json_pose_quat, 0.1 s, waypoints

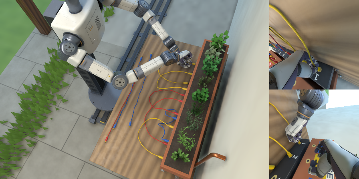R 724 73 168, 71 -4 -70, 6 100 0, 16, tips 17 25 106, 17 68 108, 6 43 74, -10 40 66, -21 39 60. L 727 159 40, 99 5 -15, 6 75 65, 0, tips 15 -44 123, 25 -54 126, 6 -56 126, -10 -40 58, -21 -41 52. Base. Camera 746 -736 1422, -23 37 -90, 94 32 -10
{"right": {"position": [0.724, 0.073, 0.168], "rotation": [0.385, 0.027, 0.922, -0.009], "gripper": 0.016, "thumb": [0.017, 0.025, 0.106], "index": [0.017, 0.068, 0.108], "middle": [0.006, 0.043, 0.074], "ring": [-0.010, 0.040, 0.066], "little": [-0.021, 0.039, 0.060]}, "left": {"position": [0.727, 0.159, 0.040], "rotation": [0.604, 0.251, 0.716, 0.246], "gripper": 0.000, "thumb": [0.015, -0.044, 0.123], "index": [0.025, -0.054, 0.126], "middle": [0.006, -0.056, 0.126], "ring": [-0.010, -0.040, 0.058], "little": [-0.021, -0.041, 0.052]}, "base": [0.000, 0.000, 0.000]}

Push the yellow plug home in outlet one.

{"right": {"position": [0.726, 0.072, 0.166], "rotation": [0.385, 0.027, 0.923, -0.010], "index": [0.017, 0.069, 0.108], "middle": [0.006, 0.044, 0.074], "little": [-0.021, 0.039, 0.061]}, "left": {"position": [0.736, 0.164, 0.040], "rotation": [0.603, 0.245, 0.718, 0.248], "gripper": 0.001, "thumb": [0.017, -0.064, 0.115], "index": [0.021, -0.042, 0.121], "middle": [0.005, -0.044, 0.120]}}
